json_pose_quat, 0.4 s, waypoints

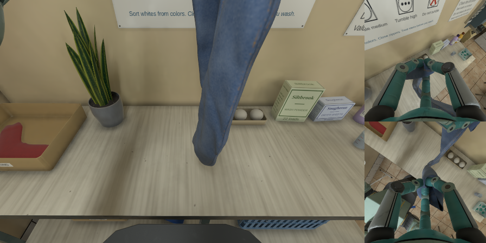R 406 -94 1540, 34 24 -91, 13 -97 -21, 2, tips 0 -11 145, 9 1 147, -6 3 147. L 589 -95 1539, 60 -57 -56, -22 -79 57, 1, tips 0 5 146, 4 -7 146, -12 -5 144. Base. Head 0 42. Camera 110 -1 1449, 74 0 -67, 0 -100 0
{"right": {"position": [0.406, -0.094, 1.540], "rotation": [0.115, -0.976, -0.043, -0.181], "gripper": 0.002, "thumb": [0.000, -0.011, 0.145], "index": [0.009, 0.001, 0.147], "middle": [-0.006, 0.003, 0.147]}, "left": {"position": [0.589, -0.095, 1.539], "rotation": [0.320, 0.884, -0.001, 0.341], "gripper": 0.001, "thumb": [0.000, 0.005, 0.146], "index": [0.004, -0.007, 0.146], "middle": [-0.012, -0.005, 0.144]}, "base": [0.000, 0.000, 0.000], "head": [0.001, 0.732]}

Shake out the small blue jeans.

{"right": {"position": [0.406, -0.093, 1.545], "rotation": [0.120, -0.975, -0.042, -0.184], "gripper": 0.039, "thumb": [0.000, 0.016, 0.127], "index": [-0.028, -0.016, 0.113], "middle": [0.030, -0.018, 0.111]}, "left": {"position": [0.589, -0.093, 1.543], "rotation": [0.321, 0.881, -0.001, 0.347], "gripper": 0.036, "thumb": [0.000, -0.024, 0.124], "index": [-0.029, 0.016, 0.113], "middle": [0.018, 0.010, 0.120]}}
